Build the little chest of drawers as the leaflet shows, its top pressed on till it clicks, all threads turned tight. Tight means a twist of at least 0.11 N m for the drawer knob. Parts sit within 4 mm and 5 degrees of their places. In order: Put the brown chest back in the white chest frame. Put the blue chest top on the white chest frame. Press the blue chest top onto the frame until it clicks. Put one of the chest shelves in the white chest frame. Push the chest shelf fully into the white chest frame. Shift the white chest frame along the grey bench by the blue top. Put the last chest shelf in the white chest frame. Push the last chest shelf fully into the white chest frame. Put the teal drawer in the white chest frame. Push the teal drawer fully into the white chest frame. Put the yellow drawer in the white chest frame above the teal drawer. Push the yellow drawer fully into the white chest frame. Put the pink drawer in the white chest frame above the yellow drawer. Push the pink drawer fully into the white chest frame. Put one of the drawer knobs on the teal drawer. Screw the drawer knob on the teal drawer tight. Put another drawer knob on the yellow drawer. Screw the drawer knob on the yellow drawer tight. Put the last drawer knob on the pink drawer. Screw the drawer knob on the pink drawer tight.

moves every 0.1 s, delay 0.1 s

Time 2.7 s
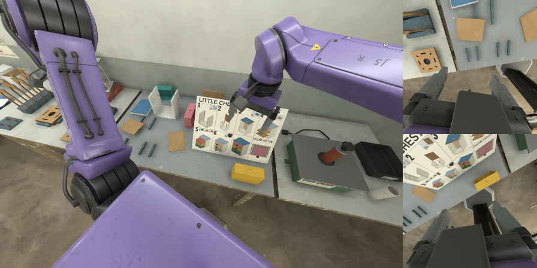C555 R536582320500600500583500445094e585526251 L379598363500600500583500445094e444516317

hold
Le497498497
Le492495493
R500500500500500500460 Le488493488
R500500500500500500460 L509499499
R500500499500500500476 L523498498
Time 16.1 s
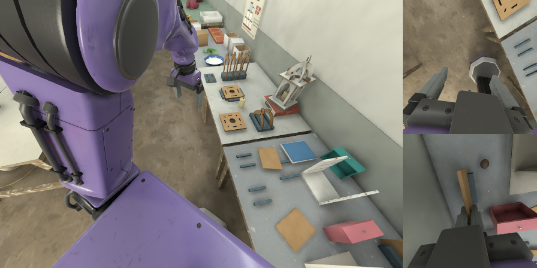C555 R681639231500600500402500481010e621568174 L487593358500600500583500445094e479505281

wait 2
R500498500
R499485500
R497470502
R489452509500499500500
R480441517500498500500
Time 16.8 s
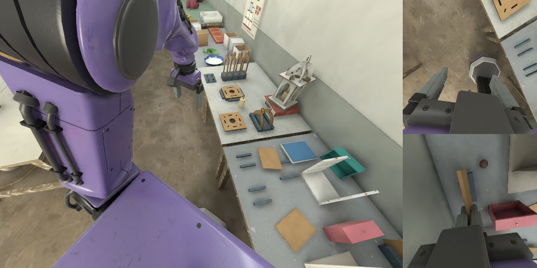C555 R681634231500600501402500481010e621568173 L487593358500600500583500445094e479505281

R469437527500497500500
R461438534500497500500
R455442539499496500500e502483508
R451447542499496500500e503478513
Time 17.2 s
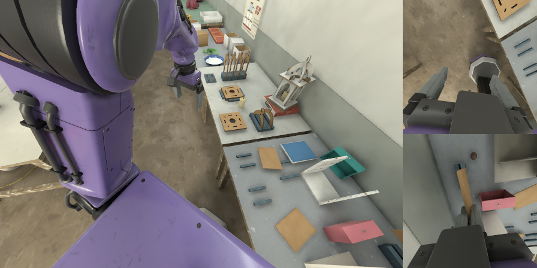C555 R671614240501600501402501478010e621566172 L487593358500600500583500445094e479505281

R448451544500496501500e503472517
R445455546500496501500
R443459548500495501500
R442464550500495500500
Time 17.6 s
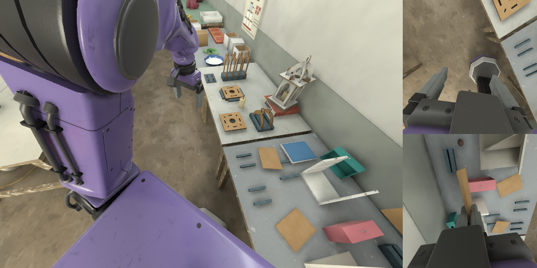C555 R654598254500600500403500474010e621558177 L487593358500600500583500445094e479505281

R441468551500495500500
R440472552500496500500
R438478553500496501500
R439484551501496501500
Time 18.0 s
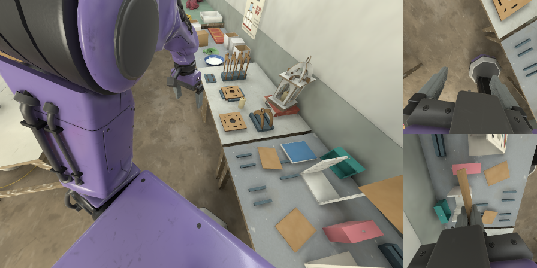C555 R635587270501600500405501469010e621546187 L487593358500600500583500445094e480505281

R447492544501496501500
R458498534
R474502521
hold
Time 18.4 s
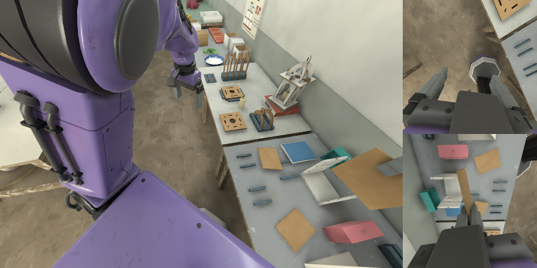C555 R619584284501600500406501465010e620539199 L487593358500600500583500445094e480505281

hold
hold
R499500500
hold
hold
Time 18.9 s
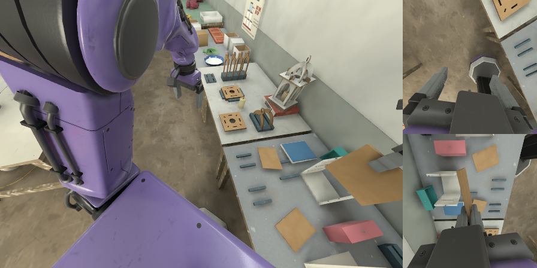C555 R617585286500600501406500465010e619538202 L487593358500600500583500445094e479505281

hold
B508500496
B521500488
B538499478
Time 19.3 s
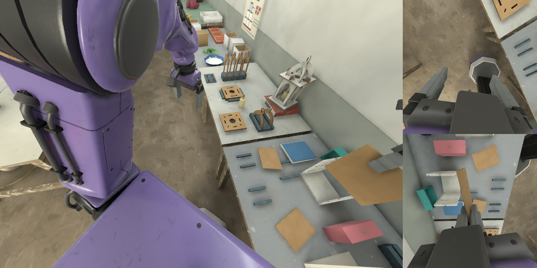C554 R617585286500600501406500465010e620538202 L487593358500600500583500445094e480505281

B550499470
R505503504 B560498466
L504501502 B563498464
B563498464
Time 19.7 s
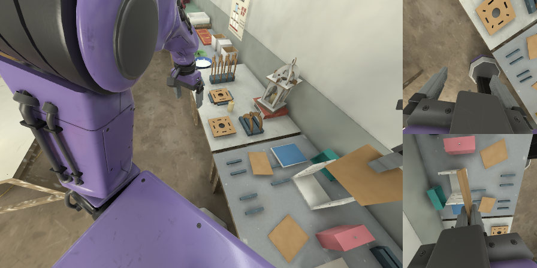C555 R617585286500600501406500465010e620538202 L487593358500600500583500445094e480505281

L500499498 B557498468
B548499473
B535499480
R498498499 L497499498 B519499490
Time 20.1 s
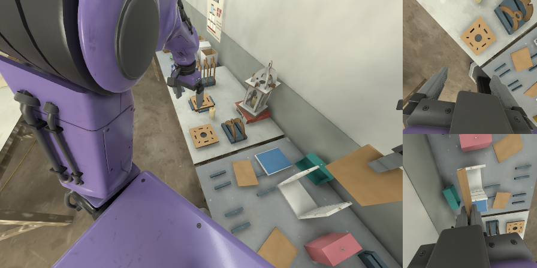C555 R617585285500600500406500465010e619538201 L487593358500600500583500445094e479505280

hold
hold
hold
hold
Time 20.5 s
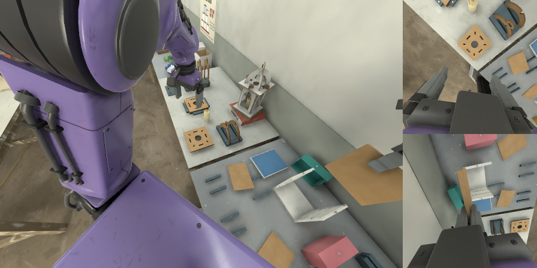C555 R617585286500600500406500465010e619538202 L487593358500600500583500445094e479505281

R502502502
hold
hold
hold
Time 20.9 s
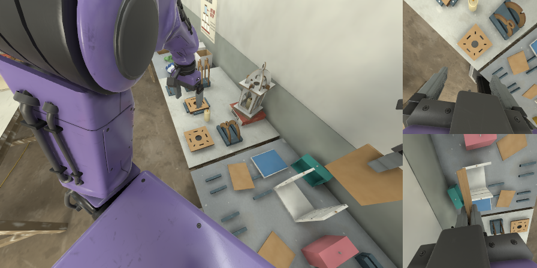C555 R617585286500600500406500465010e619538201 L487593358500600500583500445094e479505280

R498507500
R499517502
R500526503
R500528503500499500500
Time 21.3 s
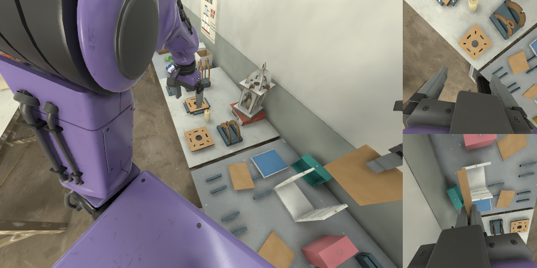C555 R617587286500600501406500465010e620539202 L487593358500600500583500445094e480505281

R499523502
R498517501
R499509500
hold
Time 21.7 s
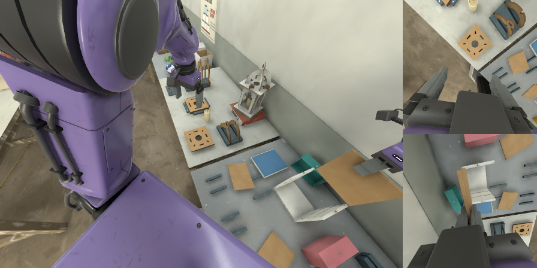C555 R616595287500600501407500464010e621542203 L487593358500600500583500445094e479505281

hold
R500500500
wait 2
R501502502
R503505503
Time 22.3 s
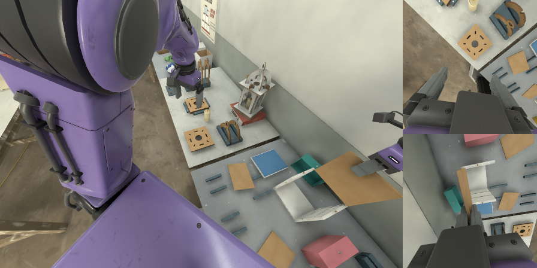C555 R616596287500600501407500465010e621542203 L487593358500600500583500445094e480505281

R503507504
R503508503
R501509501
R500509500
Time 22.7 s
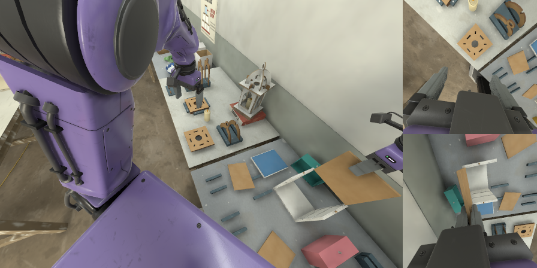C555 R617598288500600501407500464010e622543204 L487593358500600500583500445094e479505281

hold
hold
R500501500
hold
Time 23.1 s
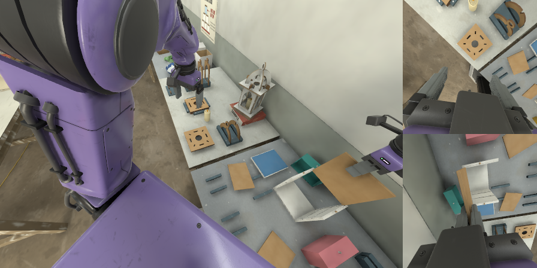C555 R617601288500600501407500464010e622544204 L487593358500600500583500445094e479505281

hold
hold
R500515500
R500532500
R500549500
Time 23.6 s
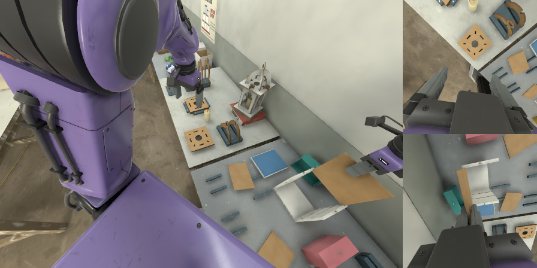C555 R617603288500600501406500465010e622544204 L487593358500600500583500445094e480505281

R500556500
R500558500
R500558500
R499552500
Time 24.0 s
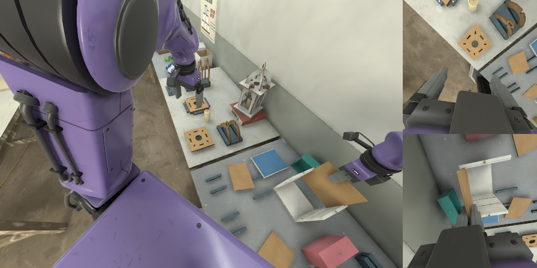C555 R617621288500600500407500465010e624550205 L487593358500600500583500445094e479505281

R499545500
R499534500
R500526500
R500515499
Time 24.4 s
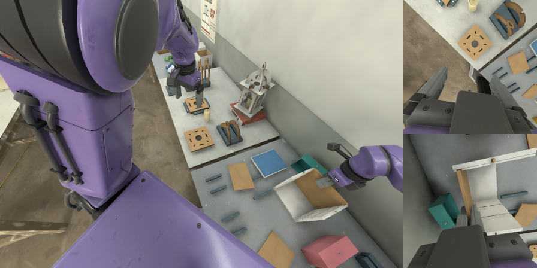C555 R617636288500600501407500464010e626555208 L487593358500600500583500445094e479505281

R500507499
hold
hold
hold
R500501500499501500534 L510508493500500500460e496498499
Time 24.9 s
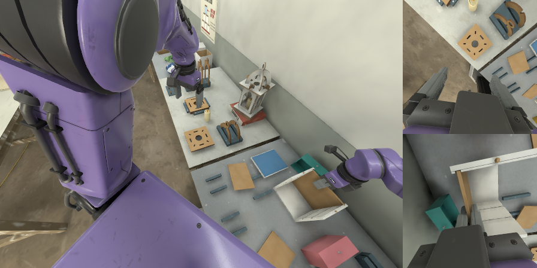C555 R618639288500600501407501464010e626557208 L487593358500600500583500445094e480505281

R500499500 L521517485500500500460e492497499
R500487500 L537529475500500500462e489496501
R499472501500499500500 L548537469500501500500e492498505
R493456505501492500500 L556542465500504500500e498501511
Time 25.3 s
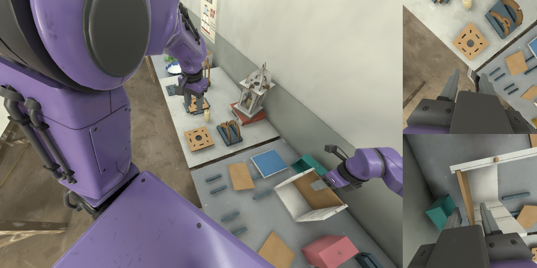C555 R617637288500600500406500465044e626556209 L495599353500600500584500445044e478505281

R487450513500482500500 L559544464500508500500e504504517
R481458532500470500500 L560545465500512499500e509508522
R478475551499461500500 L560546466500515499500e514512527
R479497565500456500500 L561547468500517499500e521518527
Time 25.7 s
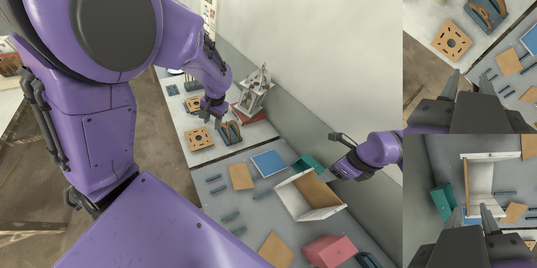C554 R613622294500600501416501446044e624550211 L514614342499600501578501438044e479506286

R483513571500454500500 L562547469500517499500e527523528
R489528570500454500500 L562547469500517499500e531528528
R494538566500454500500 L562547468500517499500e534533528
R499548559501454500500 L561548468500518499500e536538527
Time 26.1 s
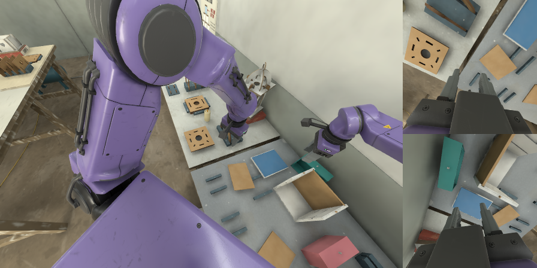C555 R608626316500600499454499411044e618550232 L534629331499600501565501424044e487512294

R503556551501454500500 L561549469499518499500e535545528
R509564538501454500500 L560550470499517500500e534551529
R514567526501455500500 L558549473500516500500e531557529
R516560514501462500500 L548543478500513499500e525553525
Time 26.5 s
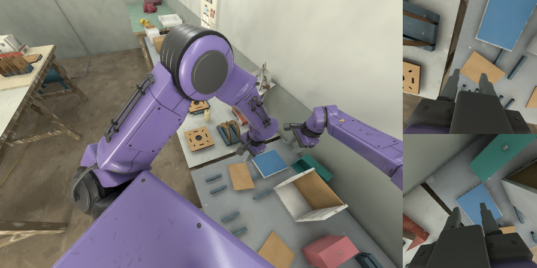C555 R609644332500600499505499400044e609562251 L554645321499600500548500413044e498526303

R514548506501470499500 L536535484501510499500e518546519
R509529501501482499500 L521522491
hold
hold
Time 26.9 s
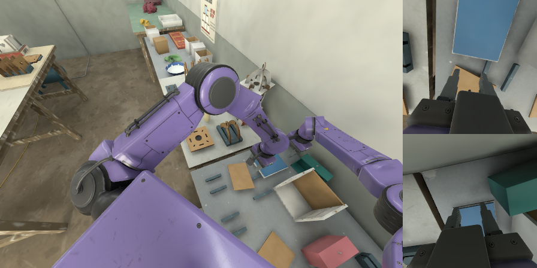C555 R612659335500600500537500407044e604574257 L565656316499600500539501408044e505542310

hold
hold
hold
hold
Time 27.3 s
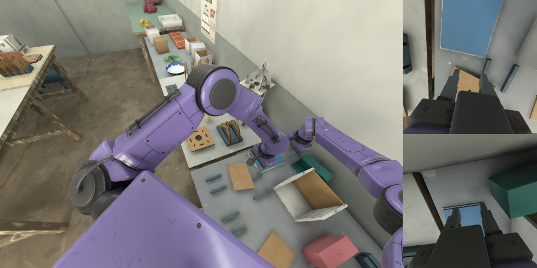C555 R613659335500600500538500408044e604575257 L566657316500600501539501408044e506543310

R500500500
L500500501
R500500506500501500500 L499504507500502500500
R500500512500502500500 L499507515500503500500
R501501516500503500500 L498510520500503500500
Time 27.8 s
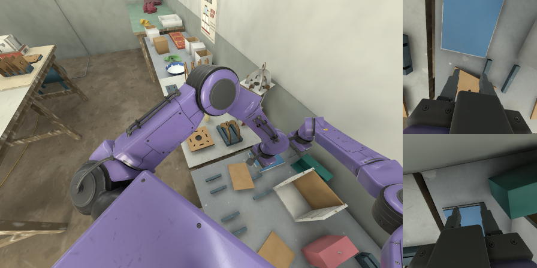C554 R613659336500600500538500407044e604575257 L566657317500600501538501407044e506543311

R501501516500503500500 L498510522499503500500
R501500512 L499508515
L499504508
hold
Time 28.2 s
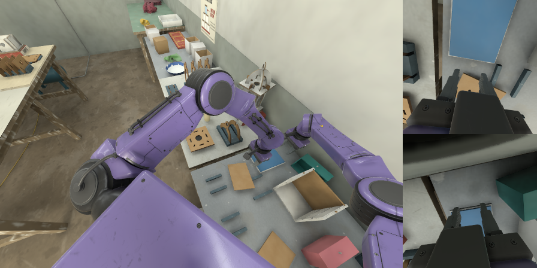C555 R613660340500600500535500406044e597579261 L565660323500600500535500406044e505547314

hold
hold
hold
R500509501 L501508499
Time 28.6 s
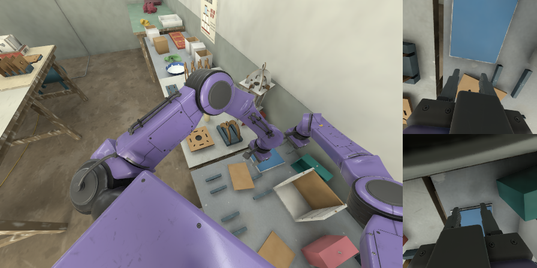C555 R613660341500600500535500406044e596579262 L565660324500600500535500406044e505547315

R501517501 L502517499
R501526501 L502525499501500500500
R501528501 L502528500
R499525500 L502524500e505519502
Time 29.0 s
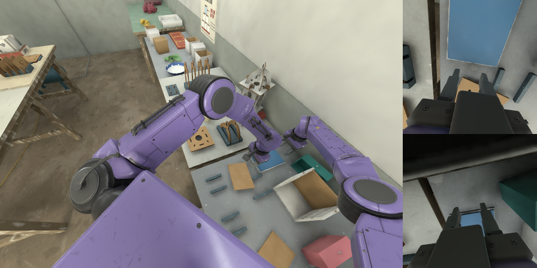C555 R614665341500600500535500406044e594583263 L566666323500600500535500406044e506551314

R498518499 L502518500e501517505
R497510499 L503509501e499514507
R496504499 L505504502
R494501498 L506501502
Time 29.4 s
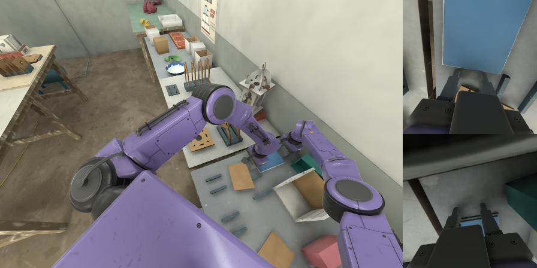C555 R613671341500600500535500406044e589588265 L567671323500600501535501406044e508557315

R493500497 L507500503
hold
R494499498 L504499502500499499500
R494494499 L504493502
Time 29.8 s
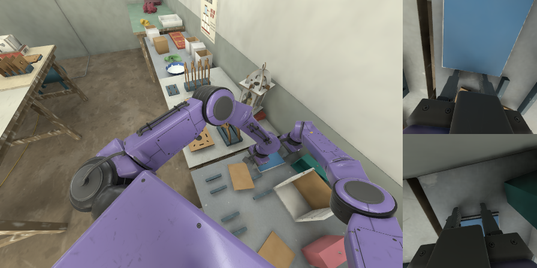C555 R612671340501600501534500406044e592587264 L567672324499600500534501406044e508559316

R494487499500499502500 L504486502
R494477499500500502500 L504475502501500498500
R494469497500501502500 L503466503501502498500
R494458495499507502500 L500455510500507498500
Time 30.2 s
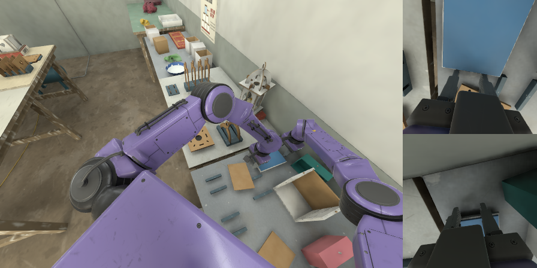C555 R612666340502600501534501406044e595583262 L567667324499600500535501406045e507556316

R493448493499513502500 L497446517500513499500
R492441492499518502500 L495439523500518499500
R491438491499521502500 L495436526500521499500
R489437491499521502500 L495435526500522498500
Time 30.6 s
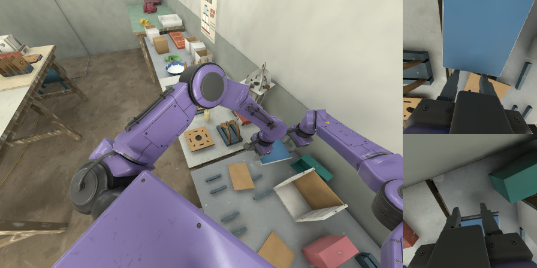C555 R612650338502600501520501402044e602572258 L565651329499600500520500402045e501546318

R488436492500522503500 L496434527500522498500
R486436494500521503500 L496435529501521498500
R484437496500522503500 L496435530501522498500
R482437498499521502500 L495436531500522499500
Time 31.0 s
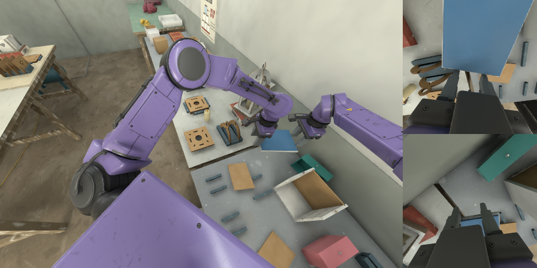C555 R610629336502600501495501400044e606559253 L563630338499600500495500400045e491538321

R480438500499522502500 L495437532500522499500
R477440502499521502500 L495440533499521499500e482495508
R476444504500521502500 L495443533500521498500e485498508
R478453505500517502500 L496452528499518498500
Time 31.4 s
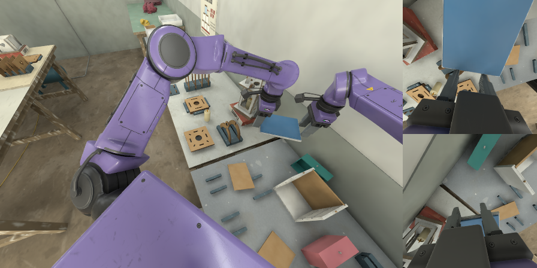C555 R606610336502600500471501404044e604549252 L560610350499600501471500404045e484534324

R481464505500514502500 L498463522500514498500
R486477504 L500478512
L502489504500504499500
R494496501501501502500
